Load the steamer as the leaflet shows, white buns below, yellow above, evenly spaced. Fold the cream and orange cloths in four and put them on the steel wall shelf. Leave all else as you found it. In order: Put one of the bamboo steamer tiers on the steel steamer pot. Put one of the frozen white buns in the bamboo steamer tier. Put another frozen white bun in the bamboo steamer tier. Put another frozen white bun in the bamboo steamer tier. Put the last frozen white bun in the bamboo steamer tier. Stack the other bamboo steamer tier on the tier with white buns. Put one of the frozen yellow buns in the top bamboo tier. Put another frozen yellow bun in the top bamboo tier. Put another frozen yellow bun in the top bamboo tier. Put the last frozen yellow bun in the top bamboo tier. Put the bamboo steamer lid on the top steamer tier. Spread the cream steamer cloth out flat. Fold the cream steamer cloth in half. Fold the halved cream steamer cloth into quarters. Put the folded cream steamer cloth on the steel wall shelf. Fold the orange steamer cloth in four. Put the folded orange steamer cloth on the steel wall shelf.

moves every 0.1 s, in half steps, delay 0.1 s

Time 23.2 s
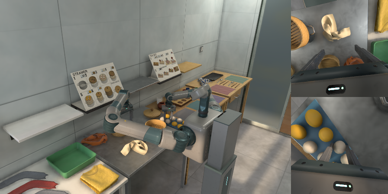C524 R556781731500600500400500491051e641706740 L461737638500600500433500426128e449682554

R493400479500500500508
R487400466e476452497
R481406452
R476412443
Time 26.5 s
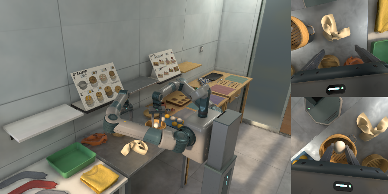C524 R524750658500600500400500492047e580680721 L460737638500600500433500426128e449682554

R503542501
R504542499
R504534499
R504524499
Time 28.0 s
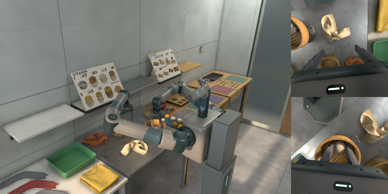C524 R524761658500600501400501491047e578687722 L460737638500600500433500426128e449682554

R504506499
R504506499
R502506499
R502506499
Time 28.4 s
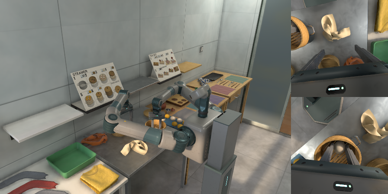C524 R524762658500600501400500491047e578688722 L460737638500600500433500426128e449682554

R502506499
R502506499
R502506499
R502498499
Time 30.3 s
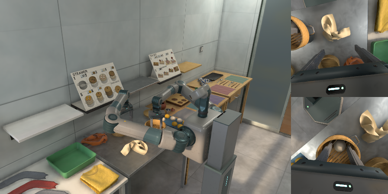C524 R524757658500600501400500491063e578686722 L460737638500600500433500426128e449682554

R502436499
R503468501
hold
hold
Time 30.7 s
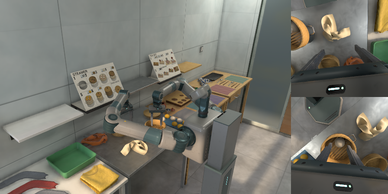C524 R524747658500600501400500491063e580679721 L460737638500600500433500426128e449682554

hold
R508488518500500500507
R513478542
R519476574
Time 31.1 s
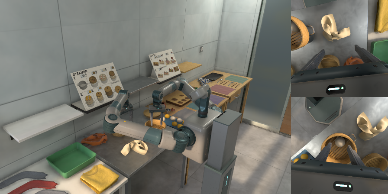C524 R524746660500600501400500491070e581679721 L460737638500600500433500426128e449682554

R526480597497500499500
R529488611
R530494616
R530498616
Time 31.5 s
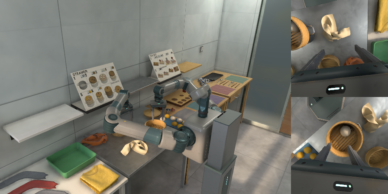C524 R528743677500600499400500491070e593680728 L460737638500600500433500426128e449682554

R530500616e579516530
R530498616
R530498616503502501500
R530500616
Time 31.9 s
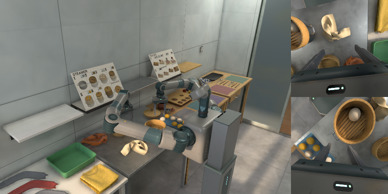C524 R533743697500600499400500491070e608683734 L461737638500600500433500426128e449682554

R529506617
R527518613
R526530609
R527546605
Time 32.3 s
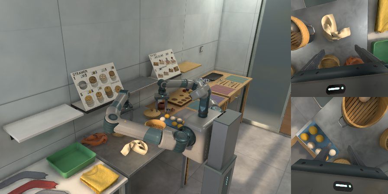C524 R538745718500600499400500491070e619687737 L461737638500600500433500426128e449682554

R528556600e537536509
R526564597e530534507
R522568590e527534506
R519572574
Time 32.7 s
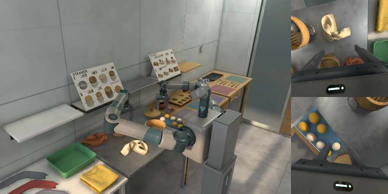C524 R543755735500600499400500491070e627694739 L461737638500600500433500426128e449682554

R514572557
R510564532
R504552513
R503532501
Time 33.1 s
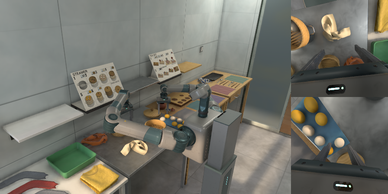C524 R545769745500600500400500491070e630701740 L461737638500600500433500426128e449682554

hold
hold
hold
R499506498
R499518498
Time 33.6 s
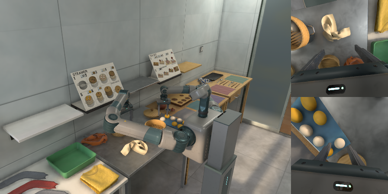C524 R545771745500600500400500491070e630702740 L461737638500600500433500426128e449682554

R499532498
R499540498
R499546498
R499546496
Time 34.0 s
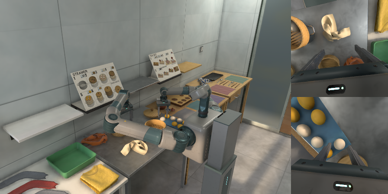C524 R545775745500600500400500491070e630704740 L461737638500600500433500426128e449682554

R499538498e496514499
R499526498
R501512497
R501504497
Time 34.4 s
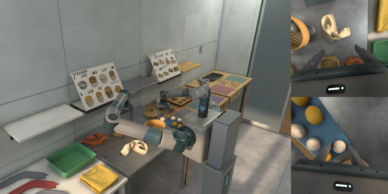C524 R545783745500600500400500491070e629707740 L461737638500600500433500426128e449682554

hold
hold
hold
R499498498500500500497
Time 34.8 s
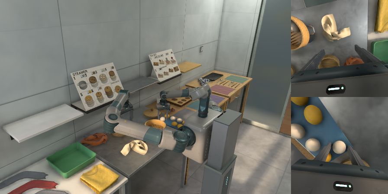C524 R545784745500600500400500491070e629707740 L461737638500600500433500426128e449682554

R499498498500500500496
hold
R501498497500500500497
hold
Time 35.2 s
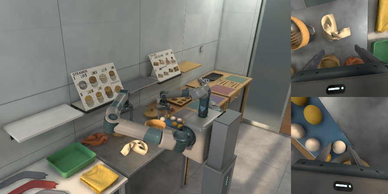C524 R544784745500600500400500491063e629707740 L461737638500600500433500426128e449682554

R502498499500500500497
hold
R502496499501500502497
hold
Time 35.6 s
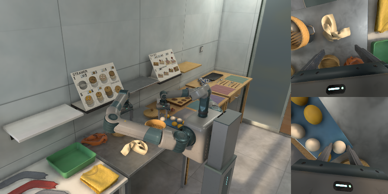C524 R544784745500600500400500491057e629707740 L461737638500600500433500426128e449682554

R501498497500500500497
hold
R499498498500500500497
hold
